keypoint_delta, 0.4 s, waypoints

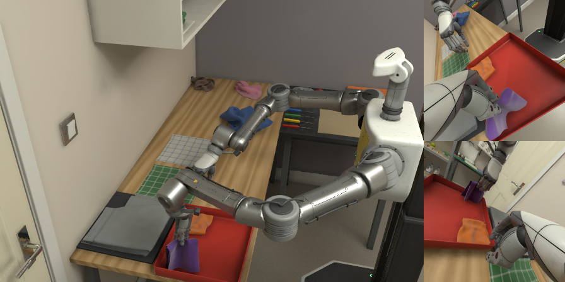R -37 1083 1385, -12 99 -12, -68 -17 -71, 27, tips 15 29 134, 25 72 135, 6 72 135, -11 73 132. L -98 1073 1077, -8 95 -31, -24 -32 -92, 0, tips 17 -40 135, 24 -55 136, 5 -54 136, -11 -52 131. Base. Camera 1195, 0 53 85, 100 0 0

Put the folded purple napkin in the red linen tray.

R500500500503501503497500497t500500500i500501500m500500500r500500500 L517538561496494487496496486t504469486i497519492m500510495r500500500 B500500500
